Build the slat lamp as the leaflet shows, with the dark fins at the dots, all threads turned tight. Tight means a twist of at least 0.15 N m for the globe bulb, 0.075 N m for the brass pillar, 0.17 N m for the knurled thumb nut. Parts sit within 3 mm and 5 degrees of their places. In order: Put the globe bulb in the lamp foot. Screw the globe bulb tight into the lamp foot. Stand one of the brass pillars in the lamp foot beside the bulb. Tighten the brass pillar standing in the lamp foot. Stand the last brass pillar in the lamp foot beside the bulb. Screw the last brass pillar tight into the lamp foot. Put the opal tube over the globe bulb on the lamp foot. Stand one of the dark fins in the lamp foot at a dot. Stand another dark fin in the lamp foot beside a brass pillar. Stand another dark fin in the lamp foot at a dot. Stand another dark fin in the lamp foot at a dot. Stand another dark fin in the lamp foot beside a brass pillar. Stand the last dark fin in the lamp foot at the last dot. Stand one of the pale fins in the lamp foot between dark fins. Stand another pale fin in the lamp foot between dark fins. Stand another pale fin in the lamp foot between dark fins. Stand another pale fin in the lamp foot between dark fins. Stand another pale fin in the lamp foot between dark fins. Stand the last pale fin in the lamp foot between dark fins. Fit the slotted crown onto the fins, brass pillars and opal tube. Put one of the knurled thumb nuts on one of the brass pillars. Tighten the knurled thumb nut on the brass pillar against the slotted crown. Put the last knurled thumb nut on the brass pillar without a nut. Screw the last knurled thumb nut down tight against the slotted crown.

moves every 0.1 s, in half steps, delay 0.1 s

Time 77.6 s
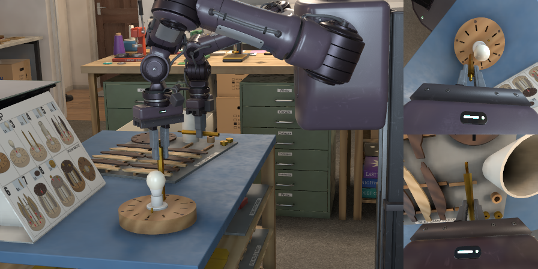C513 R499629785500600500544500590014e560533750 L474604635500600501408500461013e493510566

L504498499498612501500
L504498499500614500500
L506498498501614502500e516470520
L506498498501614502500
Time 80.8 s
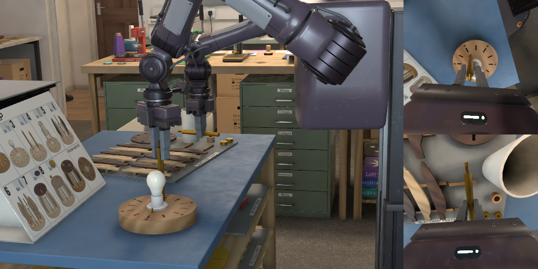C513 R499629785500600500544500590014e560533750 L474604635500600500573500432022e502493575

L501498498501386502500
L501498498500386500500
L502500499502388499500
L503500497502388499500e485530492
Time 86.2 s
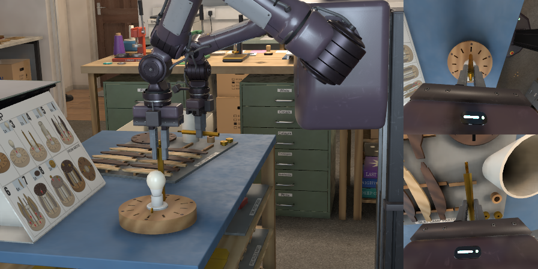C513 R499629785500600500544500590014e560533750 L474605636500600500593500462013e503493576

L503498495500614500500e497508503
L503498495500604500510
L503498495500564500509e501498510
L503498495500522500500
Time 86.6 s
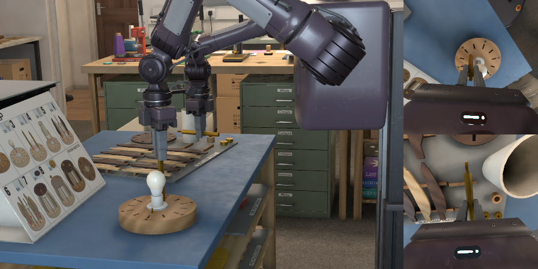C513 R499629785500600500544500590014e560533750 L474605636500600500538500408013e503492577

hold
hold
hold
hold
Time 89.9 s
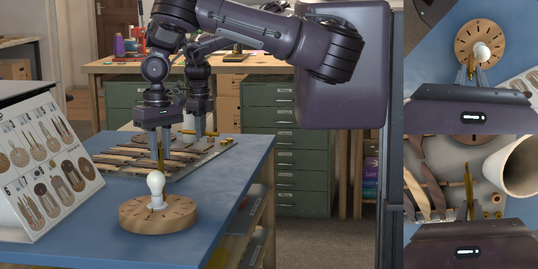C513 R499629785500600500544500590014e560533750 L474605635500600500423500437022e492511567

L501498498500478500500
hold
hold
hold
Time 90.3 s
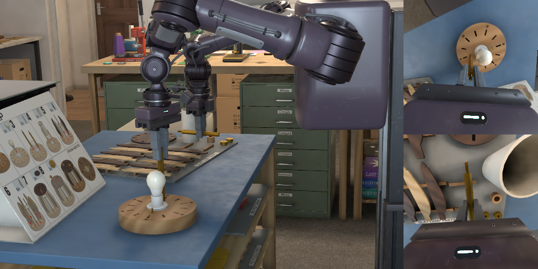C513 R499629785500600500544500590014e560533750 L474605635500600500436500423013e492511567

hold
L503500495500500500496
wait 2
L501500498500548500500e507482510
L501500496500598500500
L503500495501614502500
L501500496501614502500e513474517
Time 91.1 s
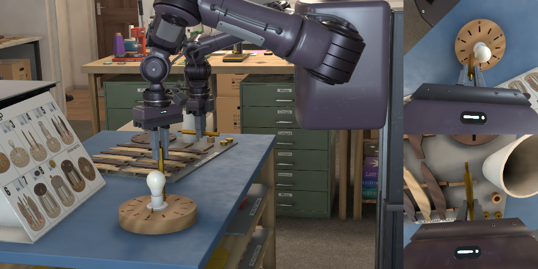C513 R499629785500600500544500590014e560533750 L474605635500600500413500451013e493507568

L501500496500612500500
L503500495501612502500
L503500495501614502500e518470524
L503500495499614502500
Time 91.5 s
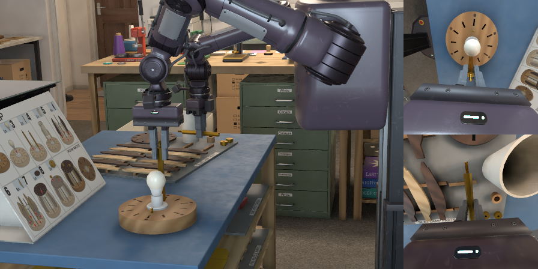C513 R499629785500600500544500590014e560533750 L474605635500600501406500535013e496502570

L503500495499614502500
L503500495499614502500e521474529
L503500495501614502500
L503500495500612500500e509490518
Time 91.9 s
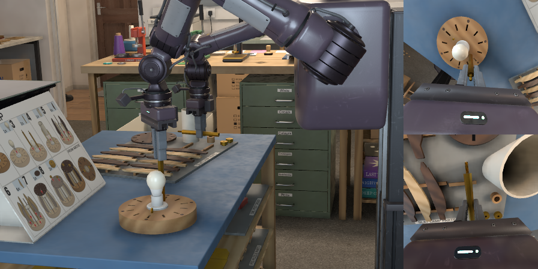C513 R499629785500600500544500590014e560533750 L474605636500600500467500595013e501495574

L503500495500612500500e498504509
L503500495500614500500e495508504
L503500495501614502500e497506505
L503500495501612502500e500502508
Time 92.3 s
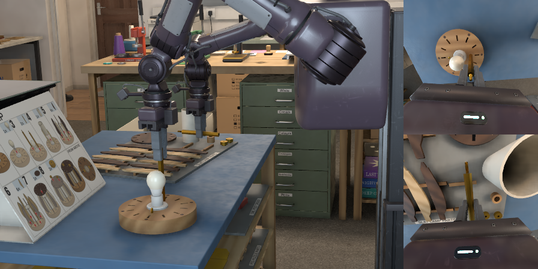C513 R499629785500600500544500590014e560533750 L474605636500600500552500586013e502493576

L503500495500612500500e498504507
L503500495500612500500e495508504
L503500495500612500500e497506505
L503500495500614500500e500502508
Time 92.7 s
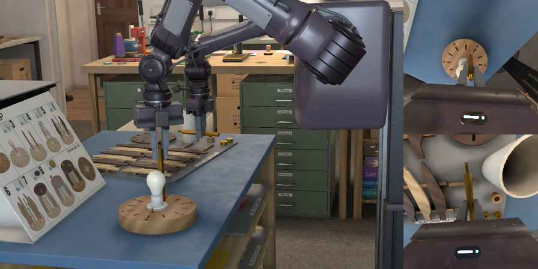C513 R499629785500600500544500590014e560533750 L474605636500600500599500516013e502493576

L503500495500614500500e500502508
L503500495500614500500e495506504
L503500495501614502500
L503500495501604502510
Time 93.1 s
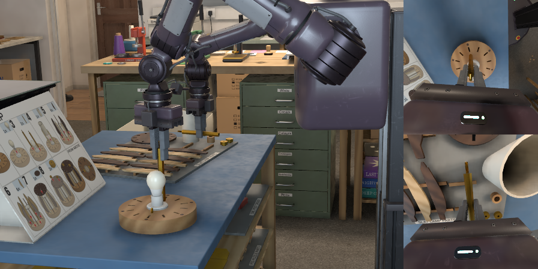C513 R499629785500600500544500590014e560533750 L474605636500600500575500434013e502493576

L503500495500564500509
L501500496500522500500
hold
hold
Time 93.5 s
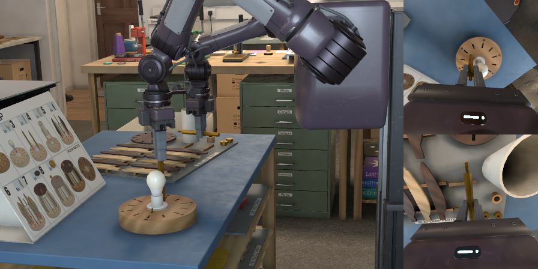C513 R499629785500600500544500590014e560533750 L474605636500600500534500406013e505490578

hold
hold
hold
hold
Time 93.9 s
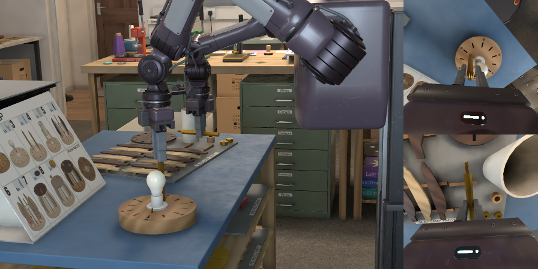C513 R499629784500600500544500590014e560533750 L474605635500600500534500406022e505490578

hold
hold
hold
L503500497500452500500
L503498497500404500500
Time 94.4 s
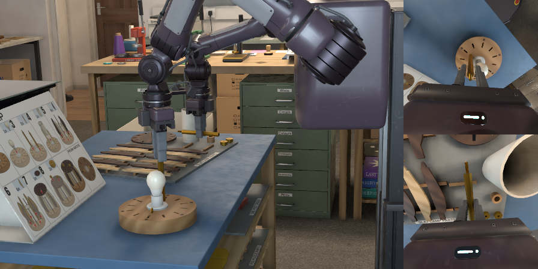C513 R499629785500600500544500590014e560533750 L474605635500600500539500408022e505490578

L501498498500388500500
L501500498500386500500
L501500498500386500500
L501498498500388500500
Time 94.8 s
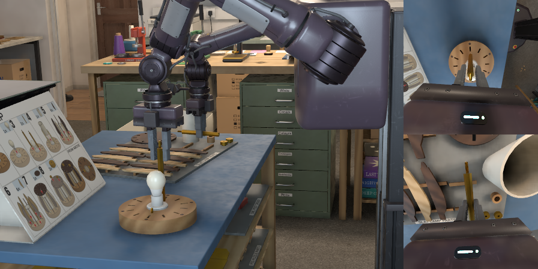C513 R499629785500600500544500590014e560533750 L474605635500600500595500470022e500496574

L503498497500388500500
L503498497501386502500
L501498498501386502500
L501498498500388500500e488528495
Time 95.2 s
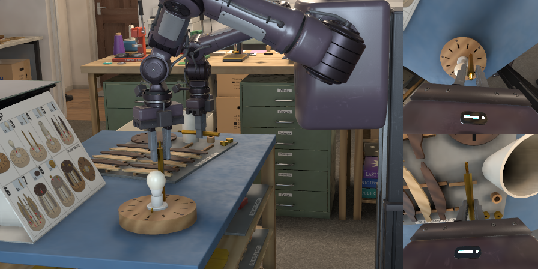C513 R499629785500600500544500590014e560533750 L474605635500600500584500554022e495503569

L503500497500388500500
L504500499500386500500
L501498498502386499500
L501498498502388499500e497508503
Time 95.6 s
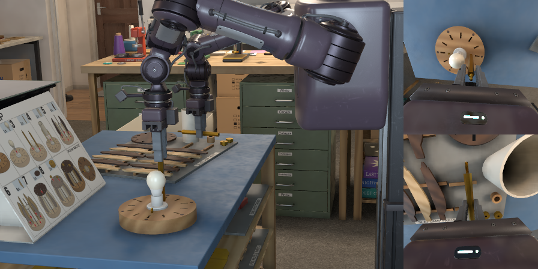C513 R499629785500600500544500590014e560533750 L474605635500600500513500599022e492510567

L503500497500388500500e500498508
L503498497500386500500e501498510
L501498498500386500500e500500508
L501498498500388500500e500500508
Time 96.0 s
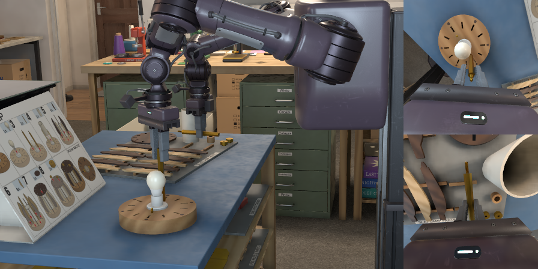C513 R499629785500600500544500590014e560533750 L474605635500600500433500574022e492511566

L503500497500388500500e500502506
L503500497500388500500e499502504
L501498498502386499500e500500508
L501498498502386499500e499502504
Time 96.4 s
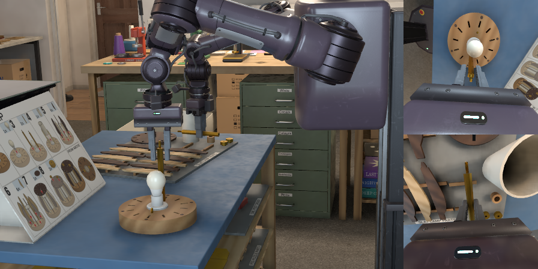C513 R499629785500600500544500590014e560533750 L474605635500600500400500496022e492511567

L503498497500386500500e500502506
L503500497500394500487e498506507
L501500498500436500500
L501498498500478500500
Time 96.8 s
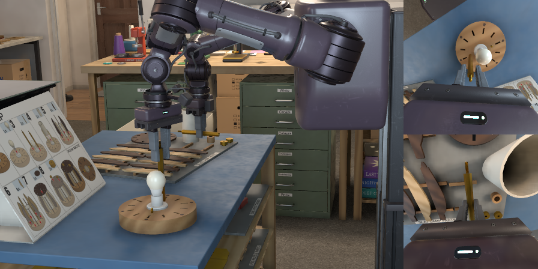C513 R499629785500600500544500590014e560533750 L474605635499600500433500426022e492511567

hold
hold
hold
hold
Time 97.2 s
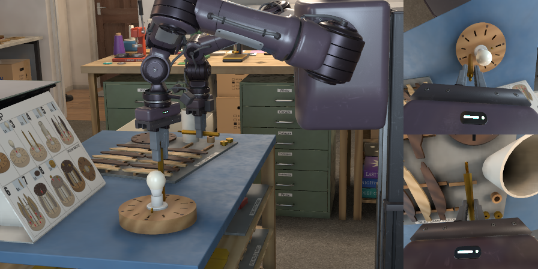C513 R499629785500600500544500590014e560533750 L474605635500600500436500423013e492512567

hold
hold
L501500496500500500495
L501500496500500500504
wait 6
L501500496500544500500
L501500496500590500500e508478512
